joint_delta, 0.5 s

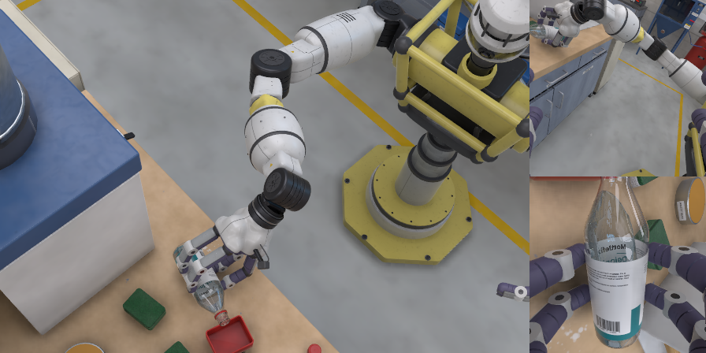R joints 106 13 -78 61 54 -85 72, 1083 -174 69, 68 -17 -71, 62 -38 69, 66, tips 29 -46 234, 29 45 234, -29 45 234, -29 -46 234. L joints 75 54 -8 99 -53 87 -86, 598 373 337, 21 -95 -24, -89 -29 34, 202, tips 29 117 235, 29 -117 234, -29 -117 234, -29 117 234. Torso joints 303. Camera 1469 238 1620, -40 -28 -87, -66 75 7

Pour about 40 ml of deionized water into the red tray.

R506465476457490471458485t500513497i500480495m500481495r500521495 L488502504504501497496500 T506
